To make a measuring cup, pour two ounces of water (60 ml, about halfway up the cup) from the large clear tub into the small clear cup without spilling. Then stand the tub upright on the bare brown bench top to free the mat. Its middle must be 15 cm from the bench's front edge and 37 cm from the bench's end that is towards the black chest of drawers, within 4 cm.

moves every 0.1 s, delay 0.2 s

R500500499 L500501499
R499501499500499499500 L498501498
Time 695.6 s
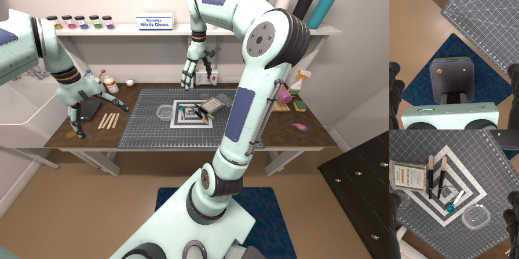C553 R505597406500600500430500429152t500408677i515590678m485590678e543531325 L410600335500600500570500572152t500592677i515409678m485409678e422534247

R497503499501497498500 L496501497500499500500
R492507498501494497500 L490501495500498500500
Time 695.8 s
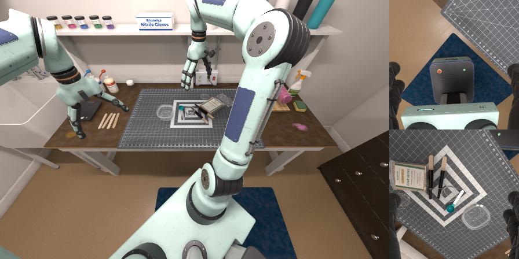C553 R505597406501600500431500428152t500408677i515590678m485590678e543531325 L410600335500600500570500572152t500592677i515409678m485409678e422534247

R489509498502490495500 L485501492500496500500
R485512498503487493500 L478501489500495500500
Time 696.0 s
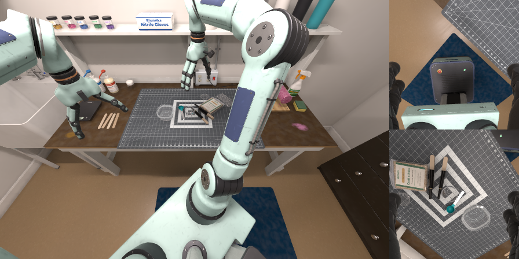C553 R504598406502600501433502425152t500408677i515590678m485590678e542531326 L408600334500600500569500573152t500592677i515409678m485409678e421534246

R483514497503485492500 L473501486500494500500
R482515497503483492500 L469500484500493500500
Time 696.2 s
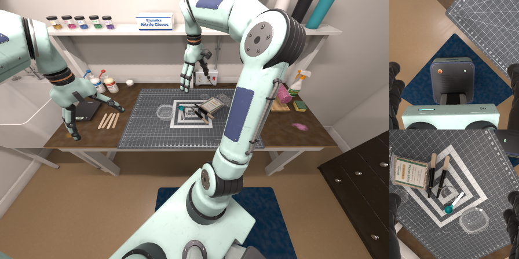C553 R501601406507600503441507419152t500408677i515590678m485590678e541531327 L404600332500600499566500575152t500592677i515409678m485409678e420533245

R483515498504483492500 L467500484500492500500
R483515498504483491500 L466501484500492500500
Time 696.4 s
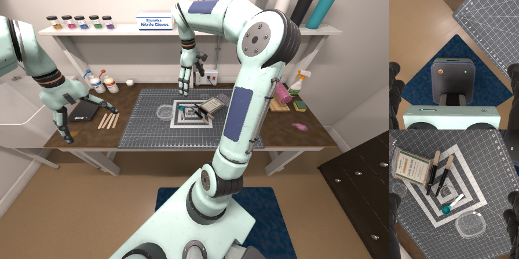C553 R497604405513599506452512413152t500408677i515590678m485590678e540532328 L398600329500600500562500578152t500592677i515409678m485409678e418533243

R483515498504483491500 L465501484500492500500
R482516498503484492500 L466501484500492500500
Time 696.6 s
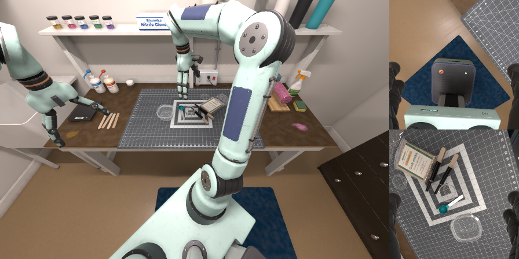C553 R493608405519597512468518407152t500408677i515590678m485590678e538532329 L388600325500600500556500583152t500592677i515409678m485409678e416533241

R482516497503484492500 L468501484500493500500
R483516497503483491500 L473501487500494500500
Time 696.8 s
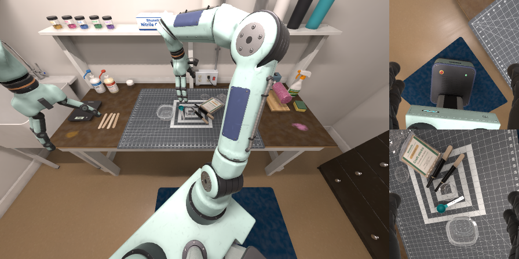C553 R490610405522596516477521405152t500408677i515590678m485590678e537533331 L383600323501600500552500585152t500592677i515409678m485409678e414533239

R483515497504483491500 L478501489500495501500
R483515498504484492500 L484501492500496501500
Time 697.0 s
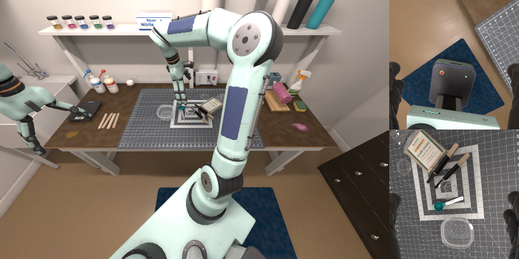C553 R487614405526594521491524403152t500408677i515590678m485590678e534533333 L377600320501600500548500588152t500592677i515409678m485409678e412533238

R484516498503483492500 L490500494
R484516498503483491500 L495500497500499500500
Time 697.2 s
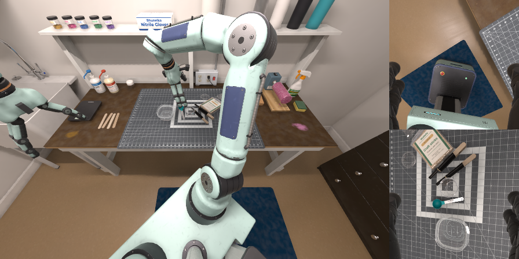C553 R483617405529592527505527404152t500408677i515590678m485590678e532534334 L373600318500600500545500589152t500592677i515409678m485409678e411534238

R483516498504484492500
R483516497503484492500 L500501499
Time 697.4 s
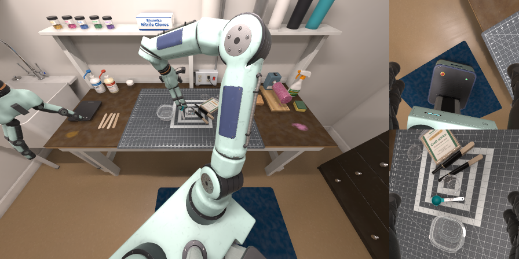C553 R480620405532589533519528406152t500408677i515590678m485590678e530534335 L372600317500600500545500590152t500592677i515409678m485409678e410534237

R484516497503483492500
R484516498504483492500
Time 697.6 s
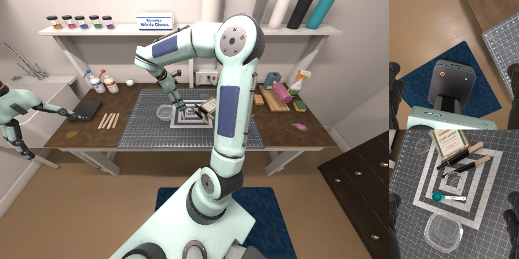C553 R475624404533585541535529411152t500408677i515590678m485590678e527535337 L372600317500600500544500590152t500592677i515409678m485409678e410534237

R484516498504483491500
R484516497503483491500
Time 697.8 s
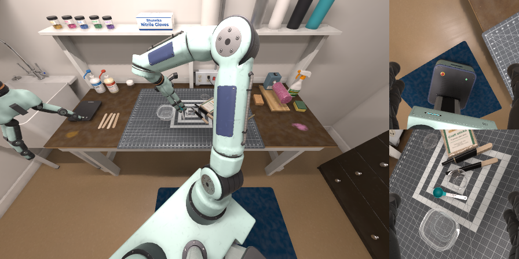C553 R473627404532583546545529415152t500408677i515590678m485590678e525536338 L372600317500600500544500590152t500592677i515409678m485409678e410534237

R484515498503483492500
R484515498503484492500
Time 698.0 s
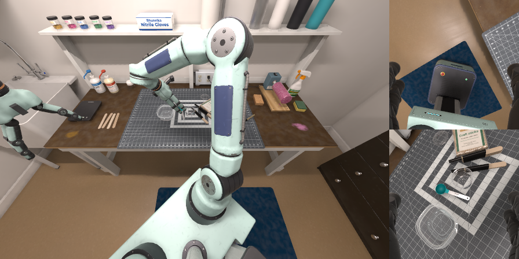C553 R469630404532580552557527423152t500408677i515590678m485590678e522537340 L372600317500600500544500590152t500592677i515409678m485409678e411534237

R484516497503484492500
R484516497504483492500e490506508
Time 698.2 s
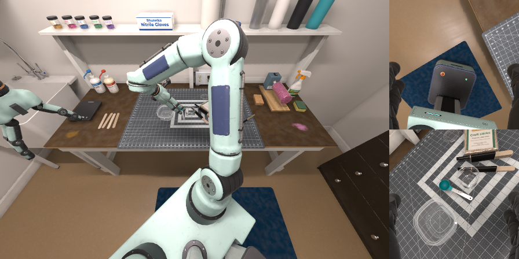C553 R465633404530576557568525431152t500408677i515590678m485590678e519538341 L372600317500600500544500590152t500592677i515409678m485409678e410534237

R485516498504483491500
R485516498503483491500
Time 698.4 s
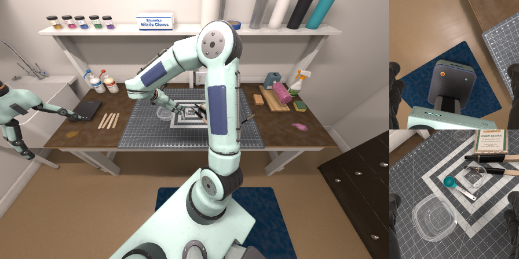C553 R461637404526572564580521444152t500408677i515590678m485590678e517539343 L372600317500600500545500590152t500592677i515409678m485409678e411534237

R485516498503483492500
R485516498503483492500
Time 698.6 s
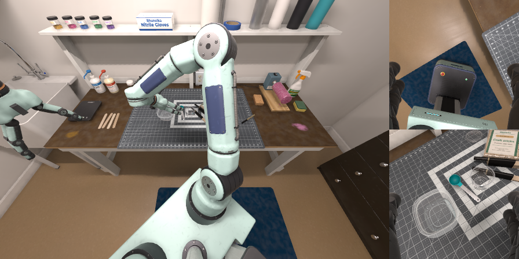C553 R458640404524570568586518452152t500408677i515590678m485590678e514541344 L372600317500600500545500590152t500592677i515409678m485409678e410534237

R485516498504483492500
R486515498504484492500
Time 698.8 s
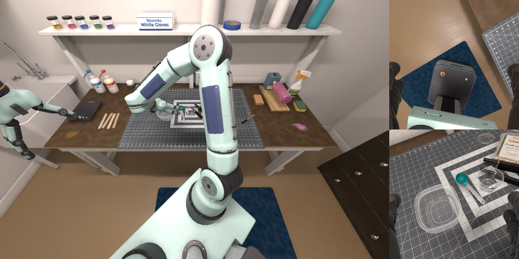C553 R455643403519567572592513463152t500408677i515590678m485590678e511542346 L372600317500600500545500590152t500592677i515409678m485409678e411534237

R486514498503485493500
R488512498502488494500
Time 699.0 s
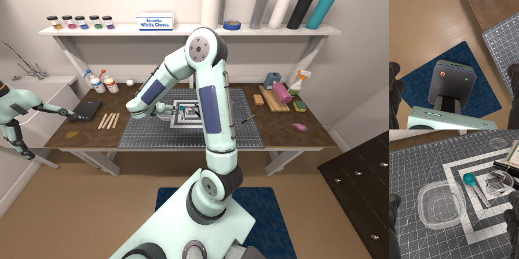C553 R452646403514564576597508475152t500408677i515590678m485590678e508544346 L372600317500600500545500590152t500592677i515409678m485409678e411534237

R491510499502490495500
R494507499502492496500
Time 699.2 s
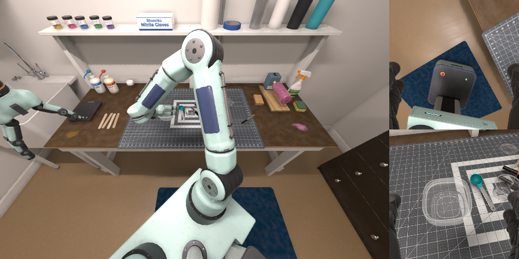C553 R449648403510562578599504485152t500408677i515590678m485590678e506545347 L372600317500600500544500590152t500592677i515409678m485409678e411534237

R497505499501495498500
R498502499
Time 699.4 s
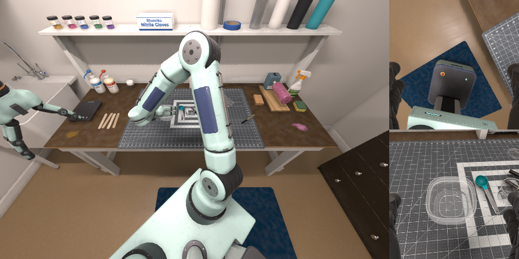C553 R447650403507560579600501491152t500408677i515590678m485590678e505545348 L372600317500600500545500590152t500592677i515409678m485409678e411534237

hold
R500501500500500500500
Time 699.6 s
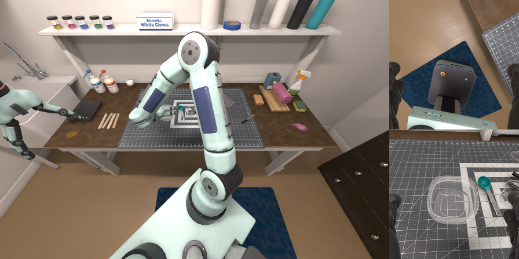C553 R447650403506560580600500493152t500408677i515590678m485590678e505546348 L372600317500600500544500590152t500592677i515409678m485409678e410534237

hold
hold
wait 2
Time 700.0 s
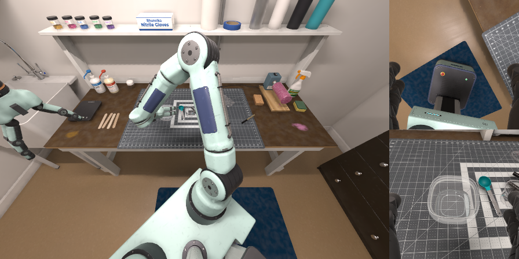C553 R447651403506560580600500493152t500408677i515590678m485590678e505546348 L372600317500600500545500590152t500592677i515409678m485409678e411534237

L501501499
hold
L501501499
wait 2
R501504503t500501500i500499500m500499500
R501508508
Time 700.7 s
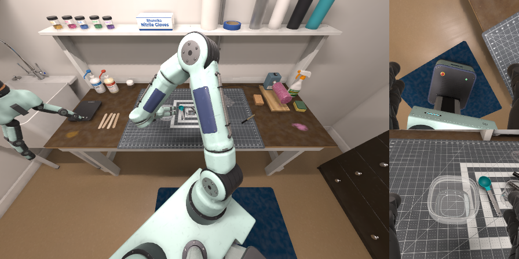C553 R447651403506560580600500493152t500408677i515590678m485590678e505546348 L372600317500600500545500590152t500592677i515409678m485409678e411534237

R502515516t500502501
R502522521500499500500t500507503i500495502m500495502e499515515
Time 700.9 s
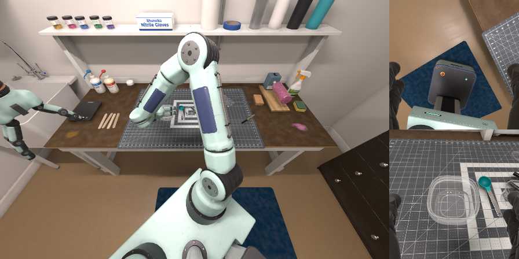C553 R447653406506560580600500493152t500409677i515589678m485589678e504547349 L372600317500600500545500590152t500592677i515409678m485409678e411534237

R503526522t500503500i500497500m500497500e498518518
R503525521t500502499i500496500m500496500
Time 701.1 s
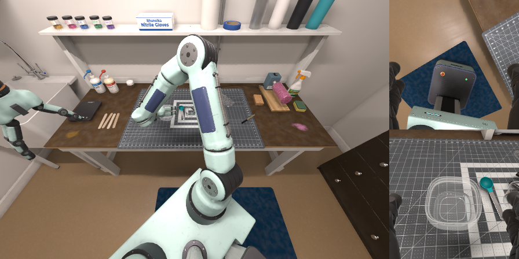C553 R447658411506560580600500493152t500413678i515587679m485587679e504550352 L372600317500600500544500590152t500592677i515409678m485409678e411533237

R502522517t500500498i500498499m500498499
R501520513t500502499i500497499m500497499
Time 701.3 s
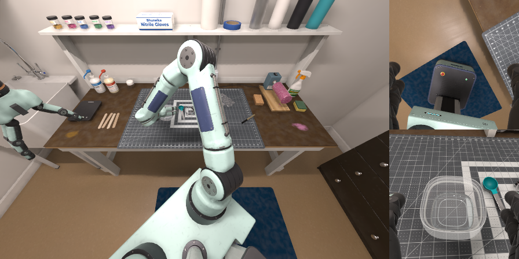C553 R448663415506560580600500493149t500413677i515585679m485585679e502554356 L372600317500600500545500590152t500592677i515409678m485409678e411534237

R501517510t500503499i500497499m500497499
R501513508t500504500i500496500m500496500
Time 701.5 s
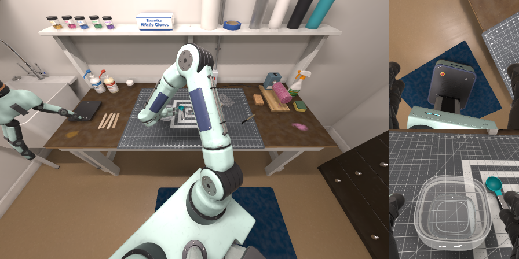C553 R448666417505560580600500493147t500414677i515583679m485583679e501557358 L372600317500600500545500590152t500592677i515409678m485409678e411534237

R501509504t500504500i500495500m500495500
R500505502t500504500i500495500m500495500
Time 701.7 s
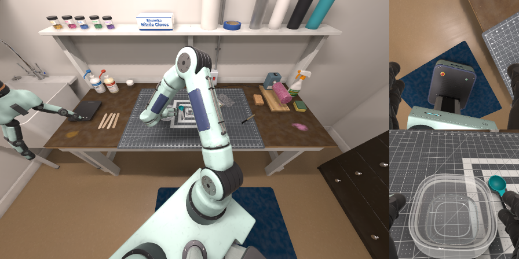C553 R448669419505560580600500493142t500417677i515581678m485581678e500559360 L372600317500600500545500590152t500592677i515409678m485409678e411534237

Rt500503500
Rt500503500
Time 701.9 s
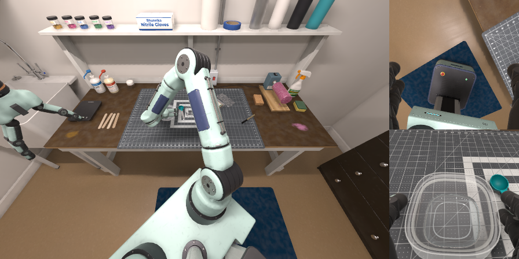C553 R448670420505560580600500493135t500420677i515577678m485577678e500560360 L372600317500600500545500590152t500592677i515409678m485409678e411534237

Rt500502501i500497501m500497501
Rt500499500i500499500m500499500
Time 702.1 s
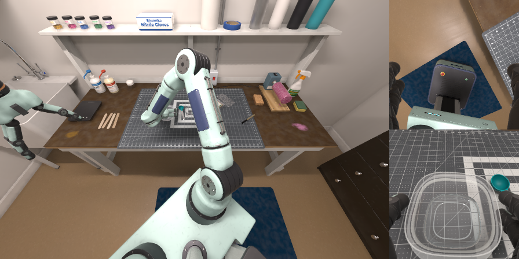C553 R448670420505560580600500493132t500421677i515576678m485576678e500560361 L372600317500600500545500590152t500592677i515409678m485409678e411534237

Rt500502500i500496500m500496500
Rt500506499i500493499m500493499
Rt500509500i500491500m500491500
